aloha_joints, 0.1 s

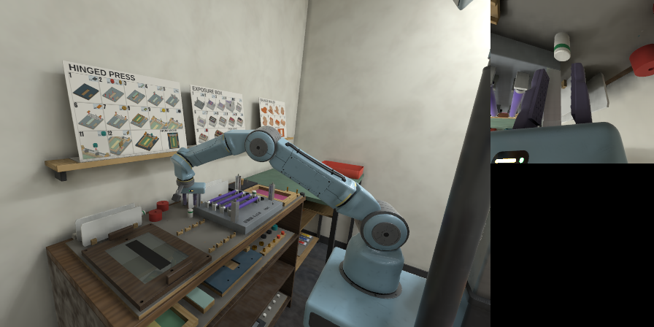R joints -18 55 -10 59 -25 70 46, 738 121 887, 16 -19 -97, 76 65 0, 28. Torso joints 458. Base. Camera 63 704 1254, 54 -81 -21, -82 -57 6
[-0.320, 0.966, -0.179, 1.036, -0.428, 1.214, 0.803, 0.39, 0.458, 0.000, 0.000, 0.000]

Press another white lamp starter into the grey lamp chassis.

[-0.309, 0.999, -0.175, 1.038, -0.414, 1.170, 0.817, 0.39, 0.458, 0.000, 0.000, 0.000]
